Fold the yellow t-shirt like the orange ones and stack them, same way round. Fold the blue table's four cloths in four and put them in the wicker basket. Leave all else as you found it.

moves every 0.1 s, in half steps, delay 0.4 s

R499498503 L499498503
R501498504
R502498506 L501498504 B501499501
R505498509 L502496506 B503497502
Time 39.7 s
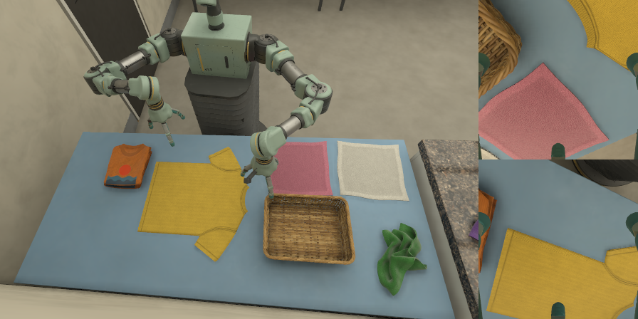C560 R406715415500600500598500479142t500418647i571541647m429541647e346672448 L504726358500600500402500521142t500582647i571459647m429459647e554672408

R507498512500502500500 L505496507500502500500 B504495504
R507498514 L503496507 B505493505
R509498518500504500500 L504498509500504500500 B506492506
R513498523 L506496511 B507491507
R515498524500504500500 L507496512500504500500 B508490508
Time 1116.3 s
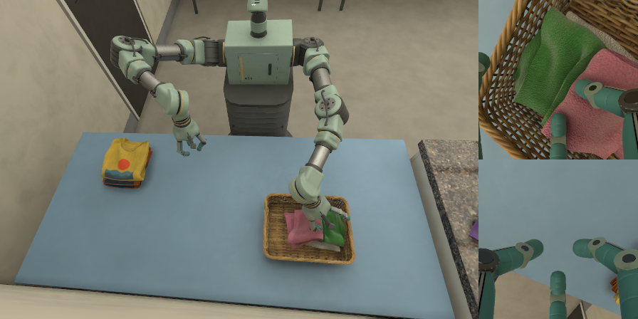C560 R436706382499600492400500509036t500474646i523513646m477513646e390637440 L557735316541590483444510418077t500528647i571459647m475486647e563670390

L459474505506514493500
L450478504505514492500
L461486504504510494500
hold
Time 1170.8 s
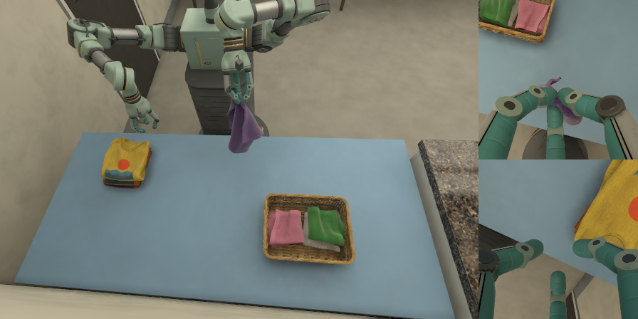C560 R387706412499600492401500510036t500474646i523513646m477513646e342637470 L486657396505583444422468446004t500508646i507495647m491491644e548617455

hold
hold
hold
hold
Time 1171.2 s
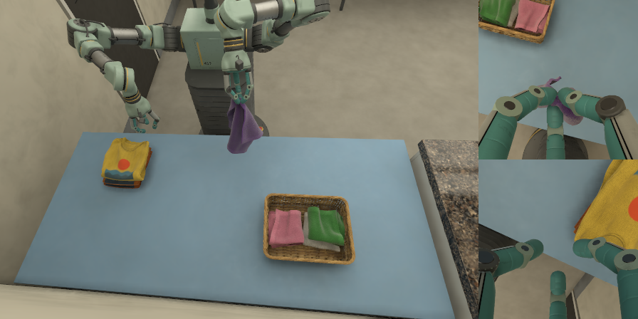C560 R387706412499600492401500510036t500474646i523513646m477513646e342637470 L486657396505583444422468446004t500508646i507495647m491491644e548617455

hold
hold
hold
hold
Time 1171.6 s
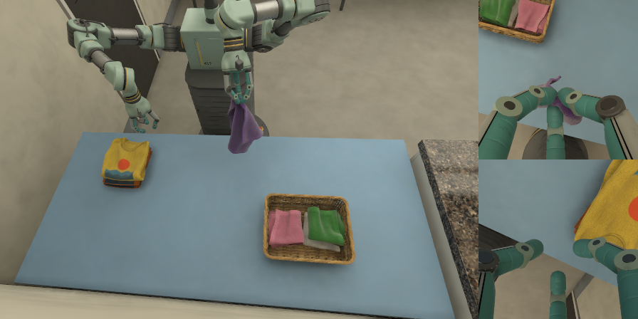C560 R387706412499600492401500510036t500474646i523513646m477513646e342637470 L486657396505583444422468446004t500508646i507495647m491491644e548617455

hold
hold
hold
hold
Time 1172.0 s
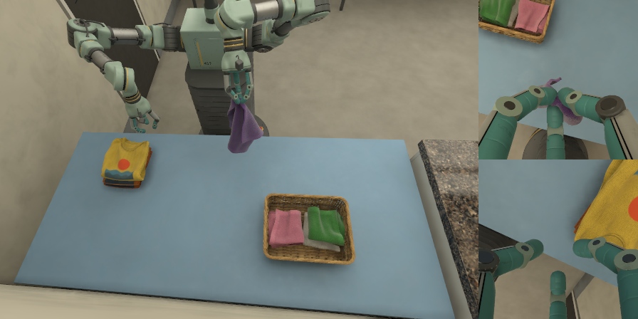C560 R387706412499600492401500510036t500474646i523513646m477513646e342637470 L486657396505583444422468446004t500508646i507495647m491491644e548617455

hold
hold
hold
hold
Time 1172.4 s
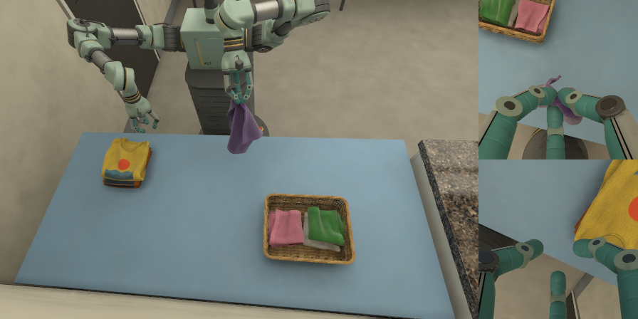C560 R387706412499600492401500510036t500474646i523513646m477513646e342637470 L486657396505583444422468446004t500508646i507495647m491491644e548617455

hold
hold
hold
hold
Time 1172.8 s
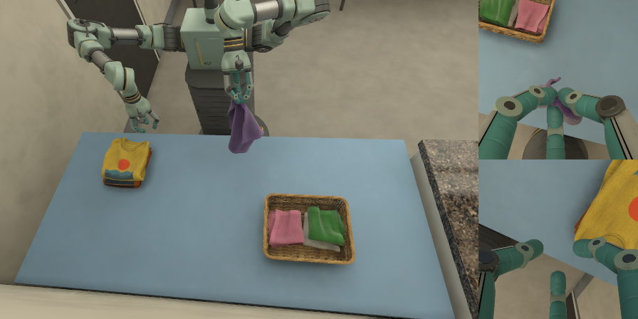C560 R387706412499600492401500510036t500474646i523513646m477513646e342637470 L486657396505583444422468446004t500508646i507495647m491491644e548617455

hold
R505496502500502496500t500497500i503501500m497502500 L501498502499504498500
R510494503500506494500t500493500i506503500m494504500 L501498502500510496500
R515492501500508489500 L499498503502516493500
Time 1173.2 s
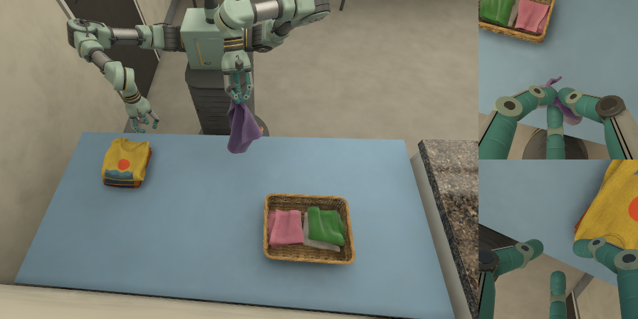C560 R387706412499600492401500510036t500474646i523513646m477513646e342637470 L486657396505583444422468446004t500508646i507495647m491491644e548617455

R518490502500510487500 L497498503503520490500
R520490501501512485500 L497498503502522489500
R522488502500514483500 L497498503501526487500
R527488503501516480500 L497498503501528487500
R529488504500516478500 L497498503501530487500
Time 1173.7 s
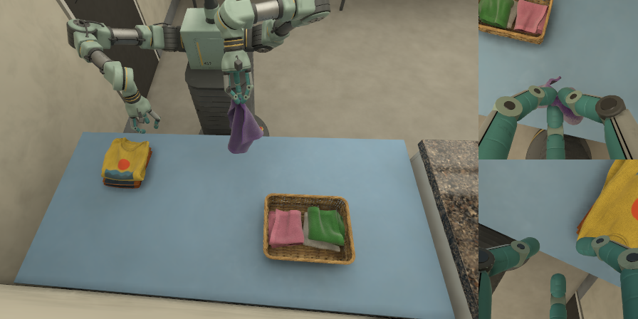C560 R388705412502600492401503512046t500468646i527515647m473516646e342638470 L486657396504583444420470449004t500508646i507495647m491491644e548617455

R531488503500518478500 L497498503503532486500
R533488503500518478500 L495498504503534484500
R537488503500518477500 L495498504502536482500
R540488504501520474500 L495498504502538482500
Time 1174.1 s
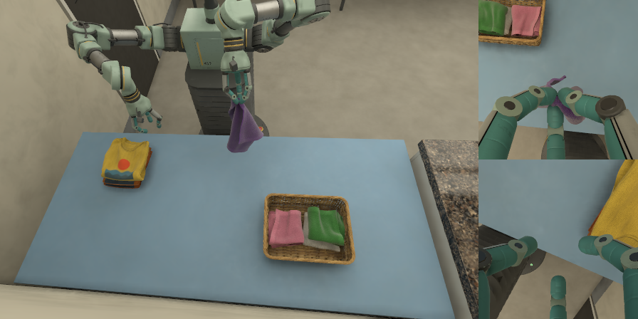C560 R392704412510599492403511519050t500467646i528516647m471517647e340640471 L485657396503583445412476460004t500508646i507495647m491491644e549617455

R542490504501520474500 L495498504502538482500
R542490504501520474500 L497498503504540482500
R544490505500520472500 L497498503504540482500
R544492505500522472500 L497498503503542480500
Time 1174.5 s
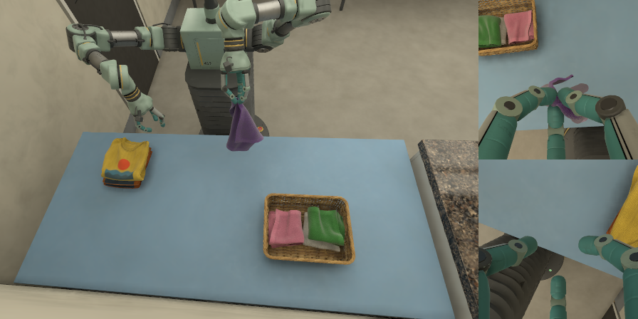C560 R397702412521597490407523529050t500467646i528516647m471517647e338642471 L484657396500584446404484476004t500508646i507495647m491491644e549617455

R547492506501522470500 L495498504503540480500
R549494505501522470500 L495498504500540478500
R549496505503522467500 L495498504500540478500
R551496504503522467500 L497498503500540478500
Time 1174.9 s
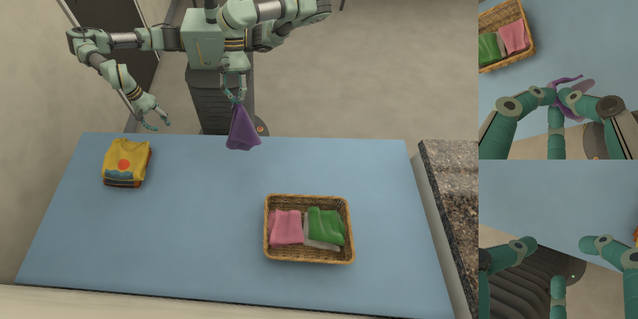C560 R404701412533593488415535539050t500467646i528516647m471517647e336646471 L484657397497585447400495497004t500508646i507495647m491492644e549618455

R551496506503522467500e489526500 L497498503500538478500
R553496506501520468500 L497498503500538478500
R551496506501520470500 L497498503500536478500
R551496506501520470500 L497498503501536480500
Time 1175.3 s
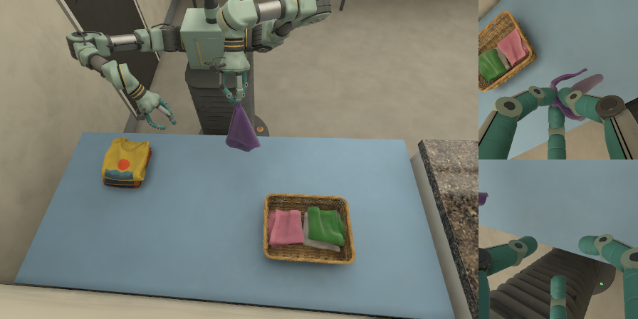C560 R412700413546587483427548549050t500467646i528516647m471517647e334650471 L483657397495586449402506519004t500508646i507494647m490492644e549617455

R550496507502518471500 L496498501501534480500
R550498507500518472500 L496500501502532482500
R547498506501516474500 L496500501500530483500
R545498507502516476500 L499500503501528485500
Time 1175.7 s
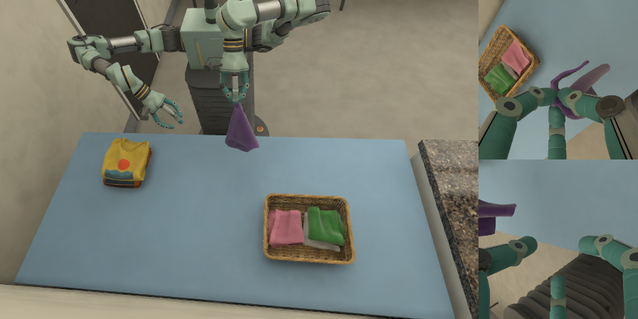C560 R420700413559578478443559557050t500467646i528516647m471517647e332654472 L482658397495587451410517539004t500508646i507494647m490493644e548617455

R541498506500514478500 L499498503501526485500
R538498505501514480500 L501498502501524487500
R534498504500512483500 L501498502500520489500
R530498506501510485500 L501498502501518491500
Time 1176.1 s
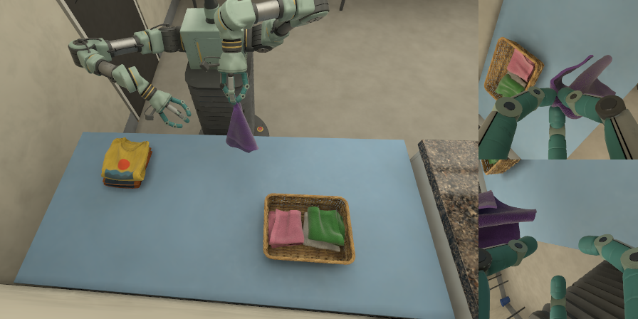C560 R428700413568568472459566562050t500467646i528516647m471517647e332658471 L481658397495588452420526555004t500508646i507494647m490493645e547616455

R521498505 L499498503500512494500
hold
L501498504
hold
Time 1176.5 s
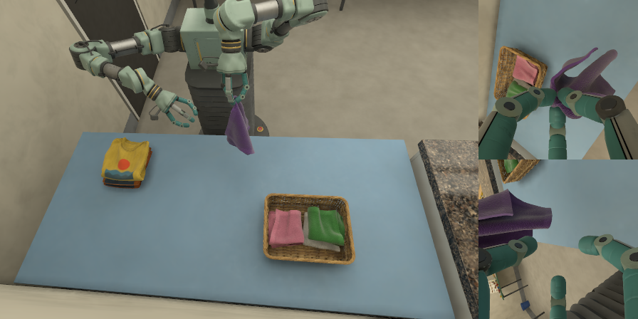C560 R434699413572560467472570566050t500467646i528516647m471517647e332659470 L481658397496588453431531565004t500508646i507494647m490493645e546616455

hold
hold
hold
hold
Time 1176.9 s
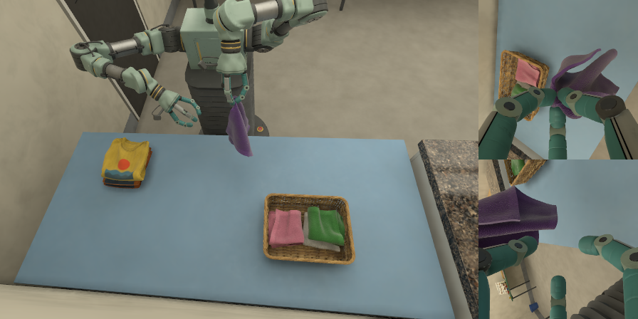C560 R437699414574557465476571566050t500467646i528516647m471517647e332660469 L480658397496588453435533569004t500508646i507494647m489493645e546616455

hold
hold
hold
hold
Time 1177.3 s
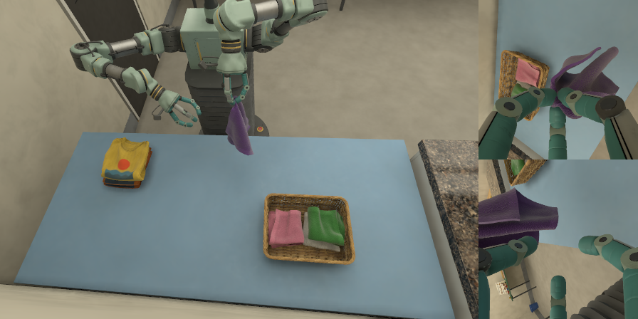C560 R437699414574557465476571566050t500467646i528516647m471517647e332660469 L481658397496588453435533569004t500508646i507494647m489493645e546616455

hold
hold
hold
hold
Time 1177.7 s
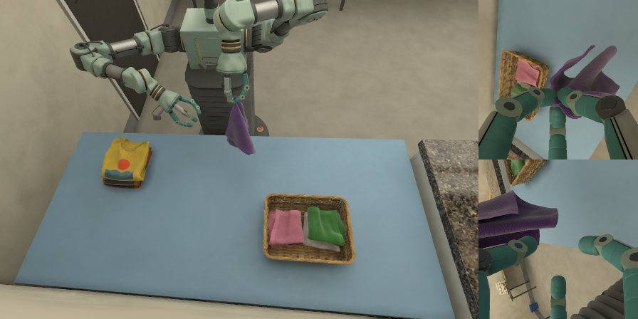C560 R437699414574557465476571566050t500467646i528516647m471517647e332660469 L481658397496588453435533569004t500508646i507494647m489493645e546616455

hold
hold
hold
hold
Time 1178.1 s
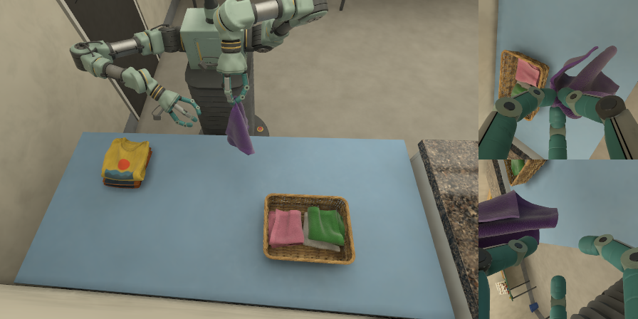C560 R437699414574557465476571566050t500467646i528516647m471517647e332660469 L481658397496588453435533569004t500508646i507494647m489493645e546616455

hold
hold
hold
hold
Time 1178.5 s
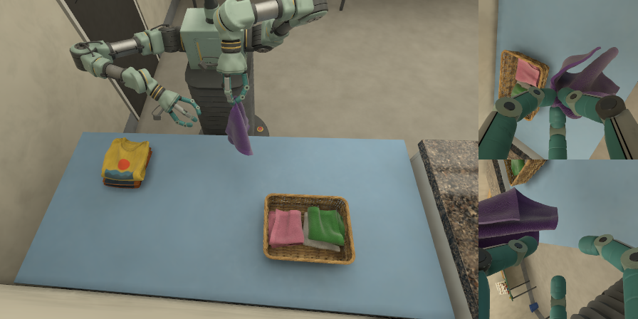C560 R437699414574557465476571566050t500467646i528516647m471517647e332660469 L481658397496588453435533569004t500508646i507494647m489493645e546616455

hold
hold
hold
hold
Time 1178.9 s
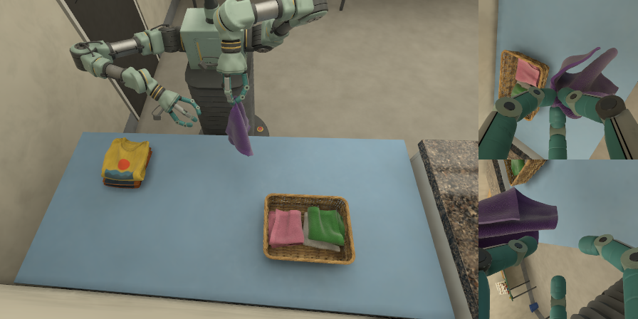C560 R437699414574557465476571566050t500467646i528516647m471517647e332660469 L481658397496588453435533569004t500508646i507494647m489493645e546616455

hold
hold
hold
R507494495499498498500
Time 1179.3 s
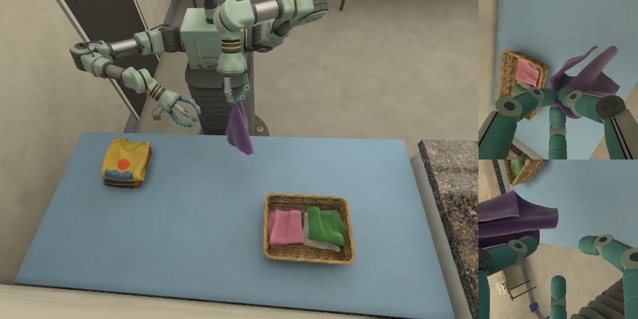C560 R437699414574557465476571566050t500467646i528516647m471517647e332660469 L481658397496588453435533569004t500508646i507494647m489493645e546616455

R512488487498496494500
R521482475497492493500
R527478469496490491500
R532476465496488489500
R537476463495488487500
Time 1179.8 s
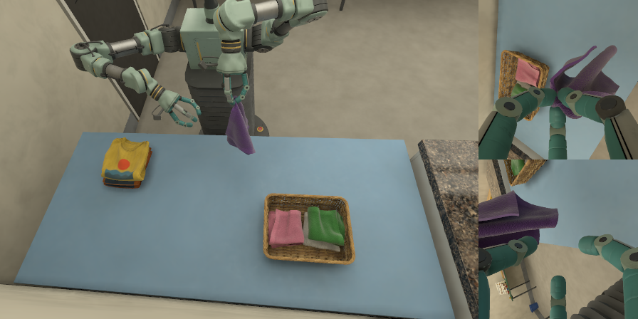C560 R437699414574557465476571566050t500467646i528516647m471517647e332660469 L481658397496588453435533569004t500508646i507494647m489493645e546616455

R541476461494488485500
R545480462494486483500
R548484463494486483500
R551488464494486485500
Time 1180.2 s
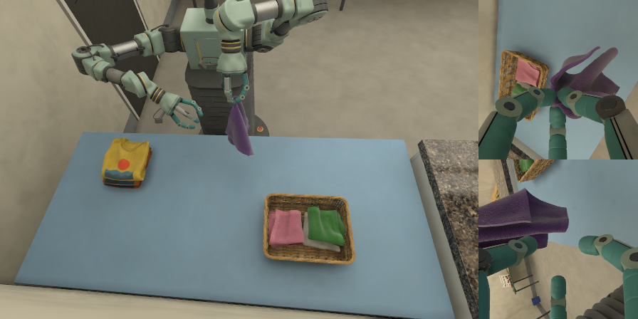C560 R441696409578553468476573564050t500467646i528516647m471517647e335662465 L481658397496588453435533569004t500508646i507494647m489493645e546616455

R551490466495488487500
R552492468495488487500
R551494472496488489500
R548496475498490488500
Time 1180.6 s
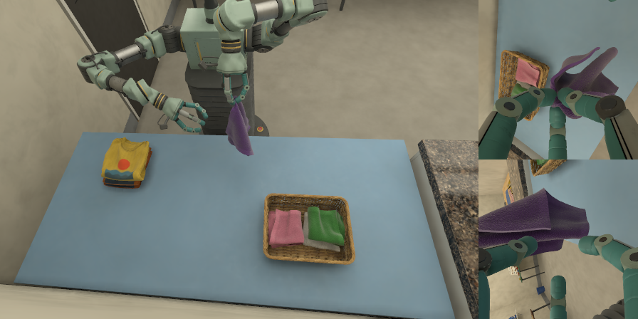C560 R447693403585546473478577560050t500467646i528516647m471517647e339668458 L481658397496588453435533569004t500508646i507494647m489493645e546616455

R542496482498492490500
R536496487499494492500
R523496493
hold
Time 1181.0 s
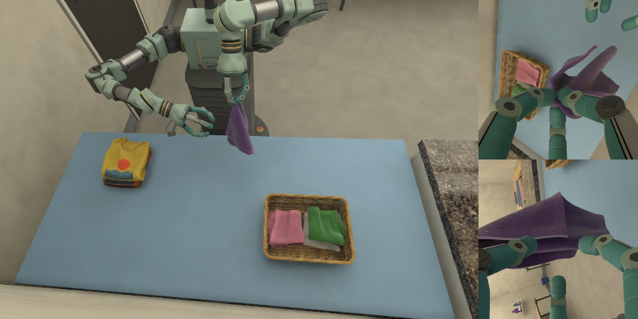C560 R455692397589539478479580557050t500467646i528516647m471517647e346674451 L481658397496588453435533569004t500508646i507494647m489493645e546616455

hold
hold
hold
hold
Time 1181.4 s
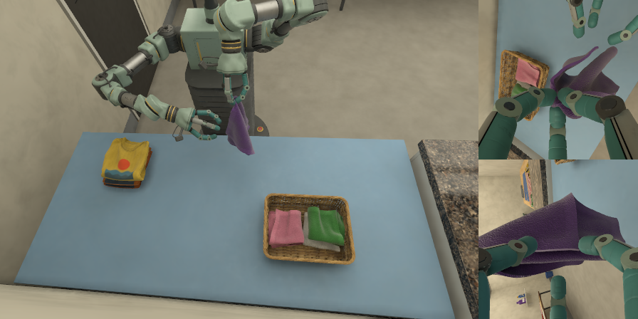C560 R462692394592535482481581555050t500467646i528516647m471517647e351679446 L481658397496588453435533569004t500508646i507494647m489493645e546616455

R501498502
hold
hold
hold
hold
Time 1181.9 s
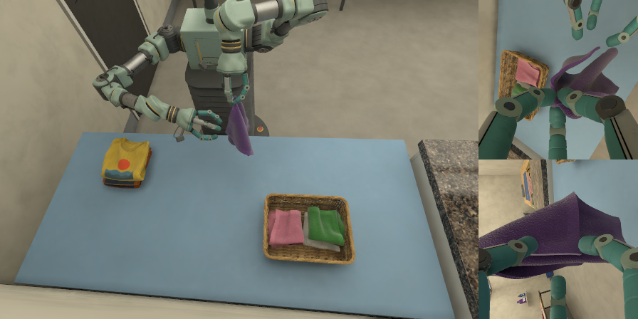C560 R462692394592534482481581555050t500467646i528516647m471517647e351679446 L481658397496588453435533569004t500508646i507494647m489493645e546616455

hold
hold
hold
hold
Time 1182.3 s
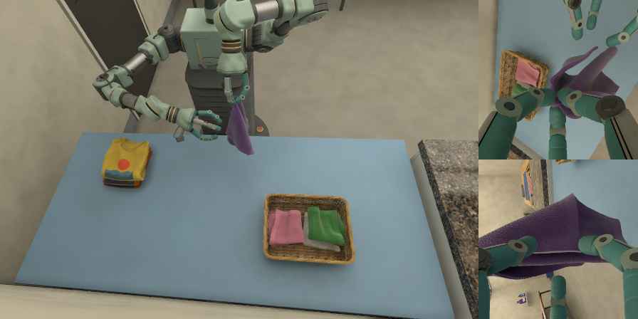C560 R462692394592534482481581555050t500467646i528516647m471517647e351679446 L481658397496588453435533569004t500508646i507494647m489493645e546616455

R507500502
R515502501498498501500
R526506501
R532508501e522500485
R536508499e526494484
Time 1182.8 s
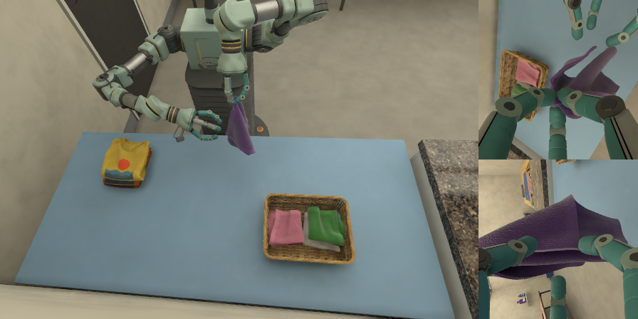C560 R462692394592534482481581555050t500467646i528516647m471517647e351679446 L481658397496588453435533569004t500508646i507494647m489493645e546616455

R536508499e526494484
R534508500e526502484
R528506500
R518504502
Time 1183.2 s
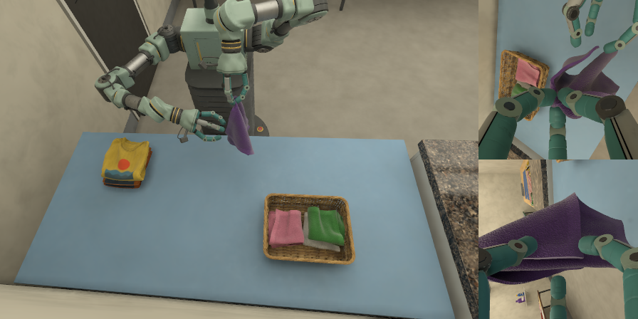C560 R466693393592534482480581555050t500467646i528516647m471517647e354679444 L481658397496588453435533569004t500508646i507494647m489493645e546616455

hold
hold
hold
hold
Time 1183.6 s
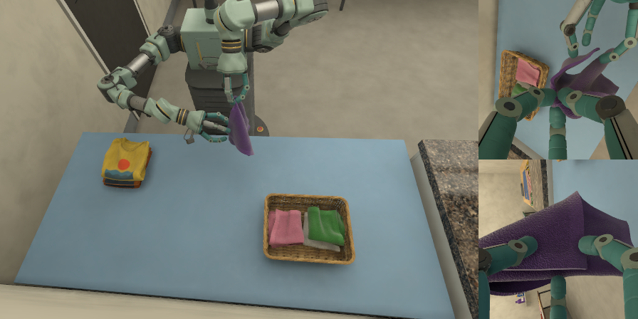C560 R471694393592534482480581555050t500467646i528516647m471517647e357678442 L481658397496588453435533569004t500508646i507494647m489493645e546616455

hold
hold
hold
hold
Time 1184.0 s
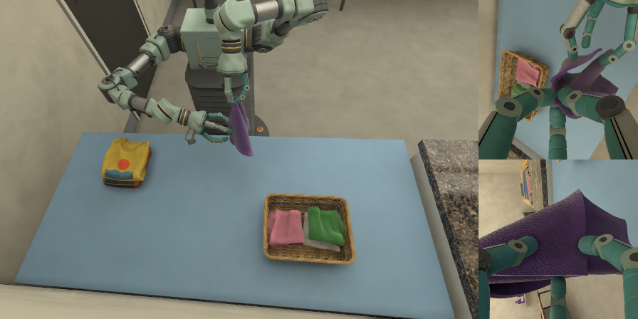C560 R472695393592534482480581555050t500467646i528516647m471517647e358678441 L481658397496588453435533569004t500508646i507494647m489493645e546616455

hold
hold
hold
hold
